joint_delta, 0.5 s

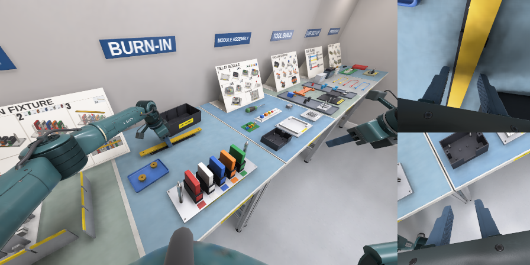R joints 118 102 -106 109 -88 72 -6, 410 -486 179, 49 13 -86, 25 -97 0, 35. L joints 77 12 -82 42 -92 72 -32, 642 94 20, 11 -25 -96, 87 50 -3, 45. Torso joints 403. Base. Camera 115 -8 484, 78 -8 -62, -10 -100 0

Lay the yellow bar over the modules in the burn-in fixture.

L501500500501500501500464 B500500500
